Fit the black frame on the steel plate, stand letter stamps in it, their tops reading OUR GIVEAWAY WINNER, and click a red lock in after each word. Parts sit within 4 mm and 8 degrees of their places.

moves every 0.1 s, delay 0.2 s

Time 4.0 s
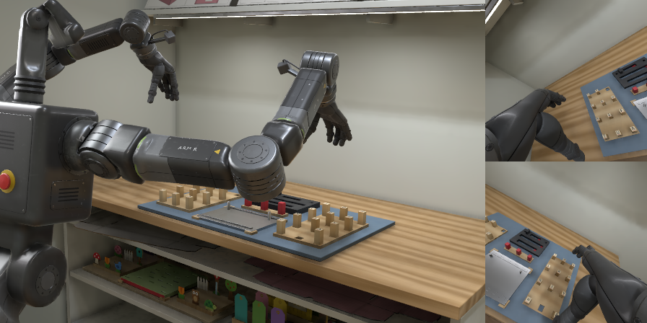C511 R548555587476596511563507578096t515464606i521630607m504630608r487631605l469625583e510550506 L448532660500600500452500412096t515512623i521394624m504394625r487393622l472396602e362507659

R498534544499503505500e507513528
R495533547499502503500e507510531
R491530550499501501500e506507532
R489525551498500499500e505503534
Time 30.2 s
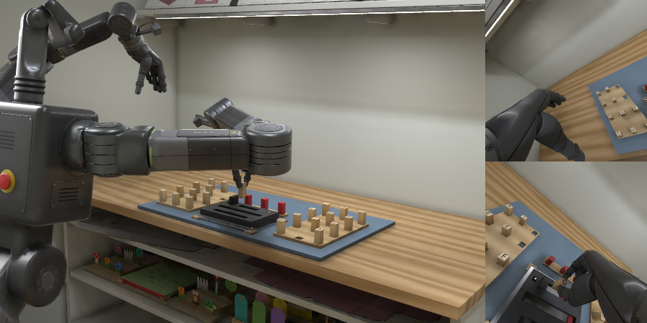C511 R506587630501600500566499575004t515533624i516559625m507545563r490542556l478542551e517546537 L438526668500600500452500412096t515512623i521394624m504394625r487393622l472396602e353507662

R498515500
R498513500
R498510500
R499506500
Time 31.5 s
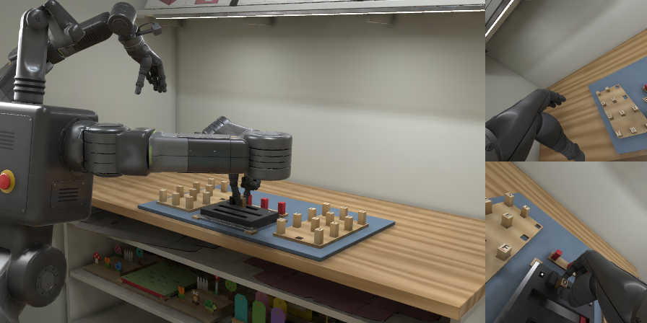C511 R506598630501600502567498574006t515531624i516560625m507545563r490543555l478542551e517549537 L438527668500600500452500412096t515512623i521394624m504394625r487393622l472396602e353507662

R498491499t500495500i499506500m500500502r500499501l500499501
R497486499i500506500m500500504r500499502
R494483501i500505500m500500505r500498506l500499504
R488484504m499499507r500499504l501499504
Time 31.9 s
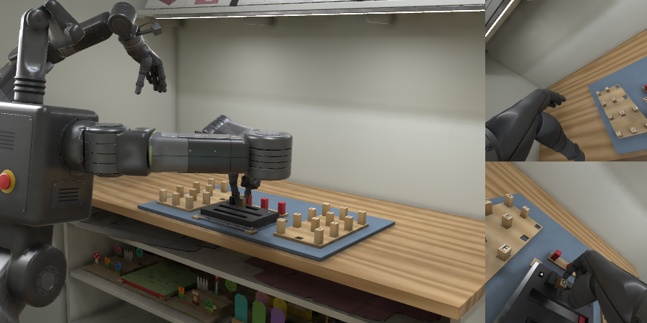C511 R506596630501600502567498574012t514527624i515564625m507545564r490543556l478541551e517549536 L438527668500600500452500412096t515512623i521394624m504394625r487393622l472396602e353507662

R474489510499499500500r500499506l501499506
R461494514m500499504r500499505e499494532
R452498517m500500502l500499504
R450500518500499500500m500500502l500500502
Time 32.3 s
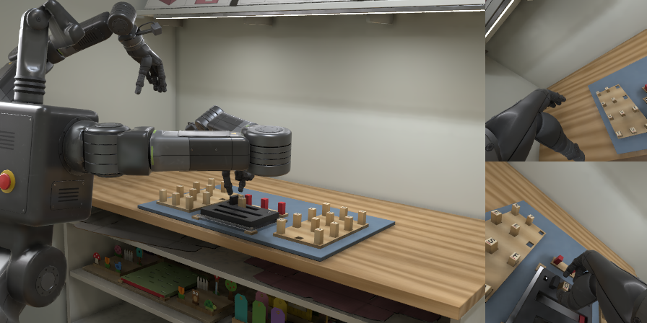C511 R499591633501600501567499575015t514526624i515568625m506544572r490541563l479539557e517547540 L438526668500600500452500412096t515512623i521394624m504394625r487393622l472396602e353507662

R448501519r500500501
R447501519e486498551
R448501519499499501500e482497551
R450502518e478498550
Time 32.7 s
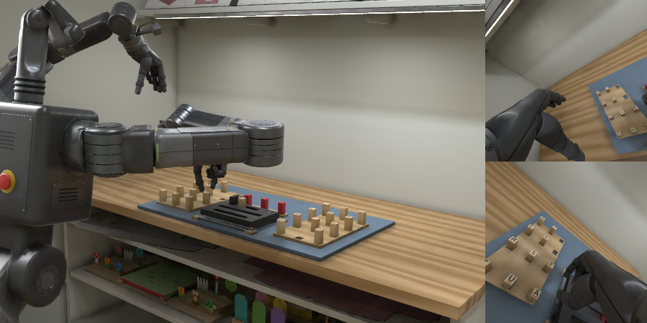C511 R479591640501600501566499575015t514526624i515568625m506543574r490540566l479539560e515546559 L438527668500600500452500412096t515512623i521394624m504394625r487393622l472396602e353507662

R459506514
R471509510500499500500
R486507504
R495502501
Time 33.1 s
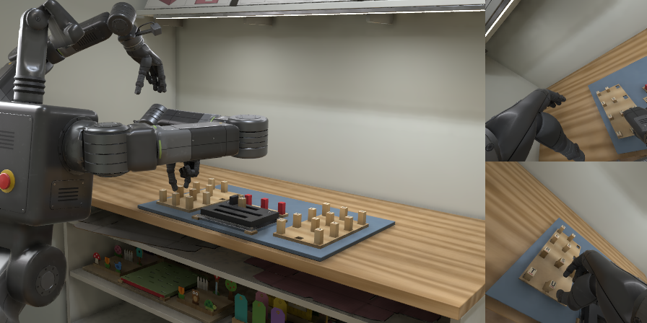C511 R461593647500600500565500576015t514526624i515568625m506543574r491540566l479539560e507546578 L438527669500600500452500412096t515512623i521394624m504394625r487393622l472396602e353507662

hold
hold
hold
hold
R499506499t501503500i500497500
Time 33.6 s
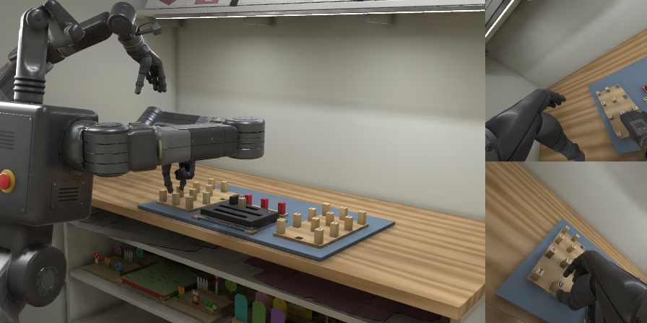C511 R458595648500600500565500576015t514526624i515568625m506543574r491540566l479539560e506547581 L438526668500600500452500412096t515512623i521394624m504394625r487393622l472396602e353507662

R499512499t501505500i500495500
R499512499i500495500
R500507500t500504500i500495500
Rt500504500i501494500
R499499499t500504500i501494500
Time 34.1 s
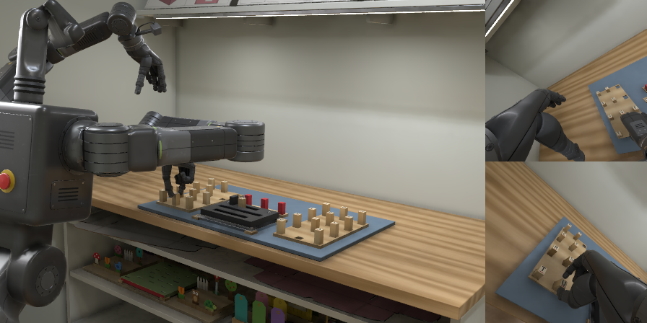C511 R458599648500600500565500576009t515530624i515564626m506543574r491540566l479539560e506549581 L438527668500600500452500412096t515512623i521394624m504394625r487393622l472396602e353507662

R499492499t500499500i500496500
R499483499t500504498i500495498
R501472499t501509497i501492497m500500498r500500498l500500498e500484499
R505465497t501513496i502490496m500500497r500500497l501500497e502480495
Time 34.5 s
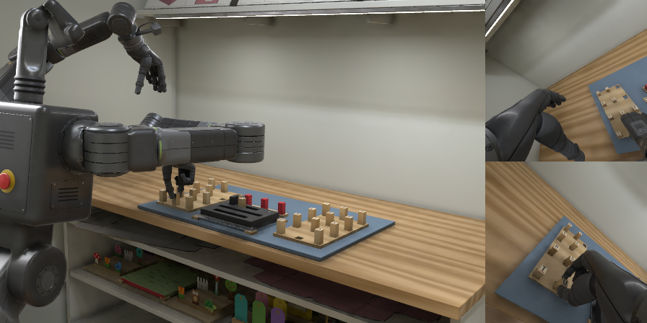C511 R458599648500600500565500576005t515531625i516560626m506543574r491540566l479539560e506549581 L438527668500600500452500412096t515512623i521394624m504394625r487393622l472396602e353507662

R522470490m500500497e511485478
R540481483m500500497r500500497l501501497e520494460
R552491478500501500500m500500497r499500497e523500448
R555496476m500500497l500500498e519504446
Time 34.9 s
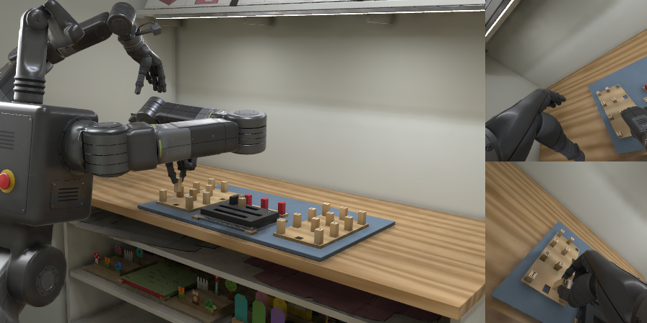C511 R462587647500600500565500576003t515533624i516558625m506544571r491540563l479539557e507543577 L437527669500600500452500412096t515512623i521394624m504394625r487393622l472396602e353507662

R554498477m500500497r500500497l500500498e515505445
R554499477e511505446
R553499478m500500497r500501497l500501498e507505449
R551500478e503504454
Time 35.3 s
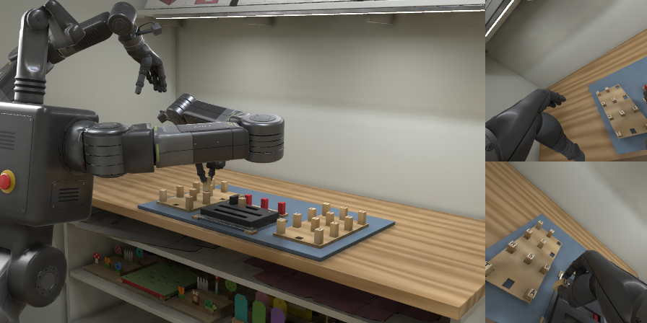C511 R484585637500600500565500576004t515533624i516559625m506544567r490540560l479540554e515544555 L438526668500600500452500412096t515512623i521394624m504394625r487393622l472396602e353507662

R543499482t502511497m500500497l500501498
R532499486
R518498492m500501498r500501499l500501499
hold
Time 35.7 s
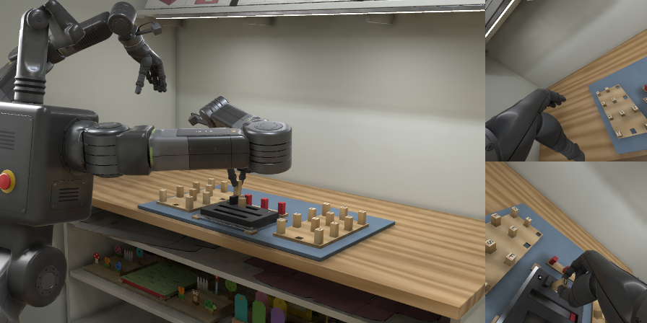C511 R505585629500600500565500576004t515533624i516559625m506544564r490541557l478541552e517545536 L438526668500600500452500412096t515512623i521394624m504394625r487393622l472396602e353507662

R499499500
Rr499502499
hold
R499503499501502498500
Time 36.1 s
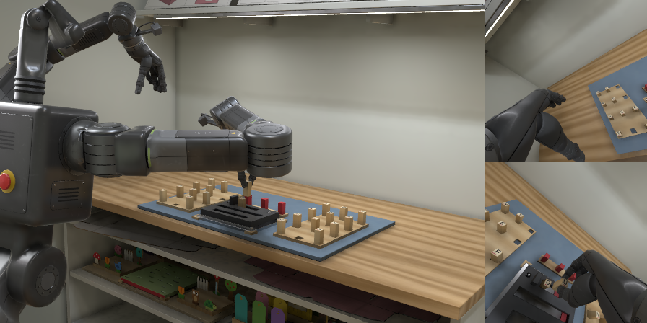C511 R510585627500600500565500576004t516533624i516558625m506545562r490542556l478542551e517546533 L438527668500600500452500412096t515512623i521394624m504394625r487393622l472396602e353507662

R498511499503505496500
R497517499504505495500
R497518500
R497517500
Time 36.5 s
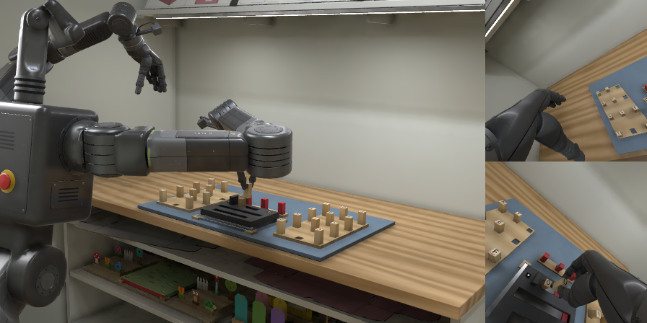C511 R510587627503600502567497574004t516533624i516558625m506545562r489543556l478542551e517547533 L438527668500600500452500412096t515512623i521394624m504394625r487393622l472396602e353507662

R498516501
R497513501
R498509501
R498505500
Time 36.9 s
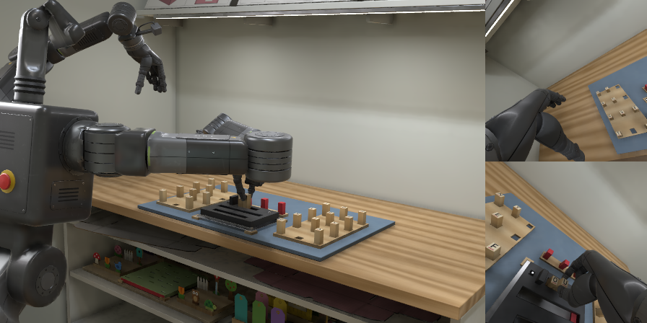C511 R509595627505600504569494572004t515533624i516558625m506545562r489543556l478542551e517549533 L438527668500600500452500412096t515512623i521394624m504394625r487393622l472396602e353507662

hold
hold
hold
hold
